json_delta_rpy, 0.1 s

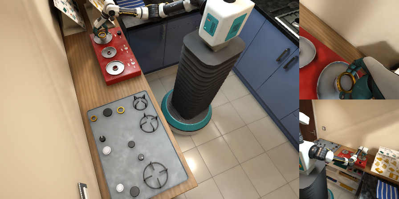R 538 -592 1019, 0 0 -100, 98 -17 0, 50, tips 16 15 124, 24 80 125, 6 80 125, -10 43 56, -22 42 51. Base. Camera 829 537 1975, -26 -41 -87, -84 54 0

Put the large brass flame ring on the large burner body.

{"arm": {"grip": 0.36, "thumb": {"thumb_x": -1.4, "thumb_y": -8.9, "thumb_z": 2.0}, "index": {"index_x": 0.6, "index_y": 5.1, "index_z": 0.7}, "middle": {"middle_x": 0.1, "middle_y": 4.4, "middle_z": 1.3}}}
